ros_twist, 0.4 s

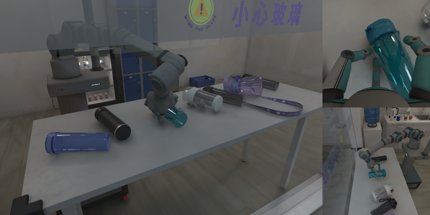R 553 343 38, -60 23 -76, 65 69 -31, 70, tips 0 -22 179, 79 46 179, -19 10 179. Camera 1314 -37 434, -82 42 -40, 46 89 -2

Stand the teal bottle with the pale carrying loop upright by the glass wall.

twist: {linear: {x: 0.000, y: -0.009, z: 0.005}, angular: {x: -0.02, y: -0.03, z: -0.01}}
gripper: {position: 0.071}
thumb: {thumb_x: 0.000, thumb_y: 0.000, thumb_z: 0.000}
index: {index_x: 0.000, index_y: 0.000, index_z: 0.000}
middle: {middle_x: 0.000, middle_y: 0.000, middle_z: 0.000}
